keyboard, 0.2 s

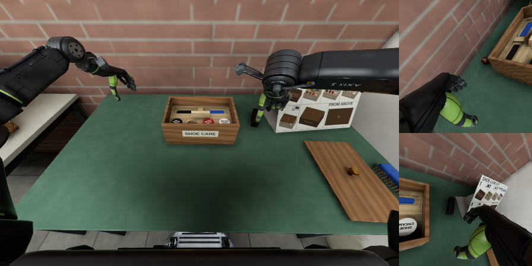R 235 322 380, 2 100 0, 64 -1 77, 65, tips 15 7 124, 24 87 125, 6 87 125, -10 40 66, -21 39 60. L -330 330 528, 0 100 0, -42 0 -91, 75, tips 15 -2 125, 21 -92 125, 4 -92 125, -13 -92 122, -27 -92 108. Base. Head 0 49. Camera 530, 0 75 66, 100 0 0

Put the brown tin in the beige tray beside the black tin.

L> z13 thumb 0 8 0 index 2 -9 0 middle 1 -7 1 ring 1 32 -10 little 2 20 3
